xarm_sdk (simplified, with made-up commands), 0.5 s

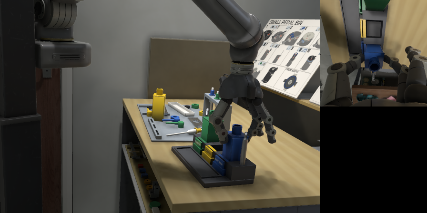R 311 -609 940, 3 -1 -100, 91 -41 4, 48, tips 0 -36 175, 30 95 176, 0 35 178, -30 96 176. Base. Camera -450 -1146 1234, 64 73 -24, 76 -65 6
arm.set_servo_cartesian([310.6, -609.2, 940.4, 178.0, -0.3, 65.9])
arm.set_gripper_position(267)
arm.move_thumb(0.0, -36.0, 175.4)
arm.move_index(30.3, 95.1, 176.2)
arm.move_middle(0.0, 35.1, 177.7)
arm.move_ring(-30.3, 95.6, 175.9)
base.move(0.0, 0.0, 0.0)

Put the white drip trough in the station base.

arm.set_servo_cartesian([311.5, -609.1, 940.9, 177.9, -0.3, 65.3])
arm.set_gripper_position(336)
arm.move_thumb(0.0, -43.8, 175.3)
arm.move_index(30.3, 119.2, 161.4)
arm.move_middle(0.0, 40.1, 177.7)
arm.move_ring(-30.3, 119.7, 161.1)
